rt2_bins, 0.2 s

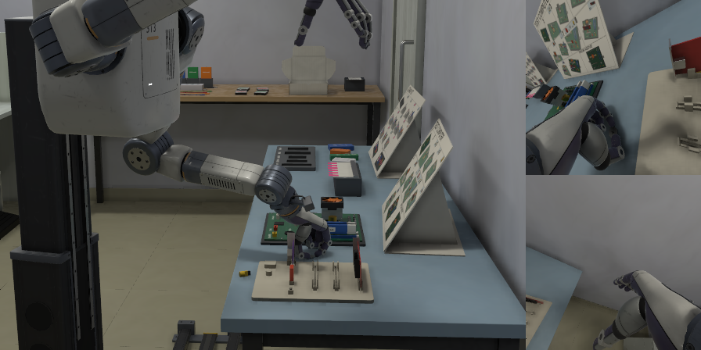R 451 17 1336, 0 0 -100, 100 0 0, 96, tips 15 -12 123, 21 106 124, 4 106 125, -13 107 122, -28 104 102. L 333 393 796, 0 0 -100, -60 -80 0, 8, tips 18 -28 107, 19 -58 108, 6 -43 69, -9 -40 61, -21 -40 55. Base. Camera 749 -1410 1431, -28 93 -23, 96 29 0

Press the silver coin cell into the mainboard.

0 128 128 128 128 128 128 0 128 128 128 128 128 128 128 128 128 128 128 128 128 128 128 128 128 128 128 128 128 255 128 128 128 128 128 128 128 128 126 128 128 127 128 128 127 128 128 128
